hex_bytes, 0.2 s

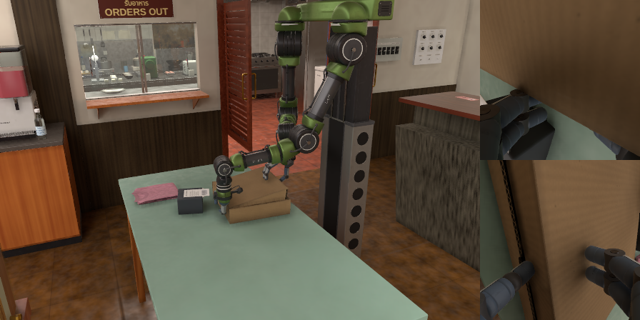R 134 697 1645, -54 82 -17, -78 -57 -24, 51, tips 0 -34 145, 12 34 147, -12 33 146. L -105 761 1511, -19 76 62, 22 64 -73, 24, tips 0 21 145, 12 -20 147, -12 -20 147. Base. Camera 805, -1 34 94, 100 2 0

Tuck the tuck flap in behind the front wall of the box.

7FF7DA7E881C7FC7FA9E9800800800800800800800800800800800800800800800CCA800800800800800800800800800800800800
